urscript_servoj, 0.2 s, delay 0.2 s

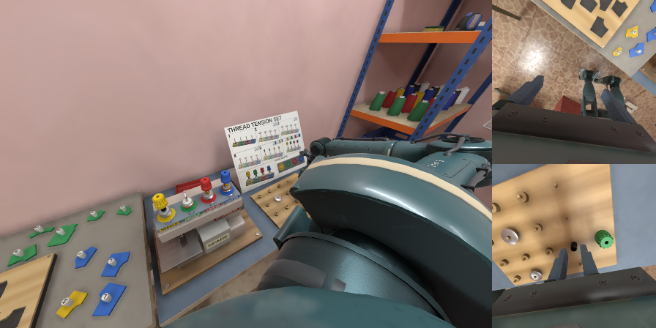R joints 94 116 -116 97 85 -68 2, 189 -615 833, 0 1 -100, -34 -94 -1, 25. L joints -7 113 26 123 119 -91 40, 323 329 1112, 0 0 -100, 0 -100 0, 110. Torso joints 399. Base. Head -51 37. Camera 84 -68 1341, 50 -62 -60, -78 -63 0
servoj([1.6466, 2.0280, -2.0325, 1.7010, 1.4877, -1.1865, 0.0428]) # right
rq_move(198) # right
servoj([-0.1164, 1.9801, 0.4476, 2.1506, 2.0815, -1.5961, 0.7038]) # left
rq_move(0) # left
set_torso([0.399])
set_base([0.000, 0.000, 0.0000])
set_head([-0.8898, 0.6467])

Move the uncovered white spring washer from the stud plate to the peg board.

servoj([1.6455, 2.0782, -1.7702, 1.8854, 1.5009, -1.4552, 0.1612]) # right
rq_move(179) # right
set_head([-0.8875, 0.6469])
